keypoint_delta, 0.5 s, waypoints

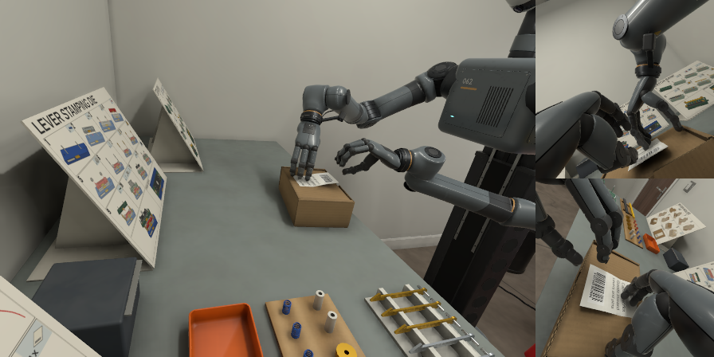R 146 274 769, -2 100 5, -22 5 -97, 67, tips 17 5 124, 27 89 125, 6 88 125, -16 89 121. L 241 232 727, -78 62 6, 63 77 10, 26, tips 17 -25 124, 25 -68 124, 6 -68 124, -14 -68 121. Base. Camera 369, 4 38 92, 99 -11 0

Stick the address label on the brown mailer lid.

R498518497509494514507503506t500500500i500498500m500512502r500499500 L551495449484488491487475497t500500500i500500500m500501500r500500500 B500500500
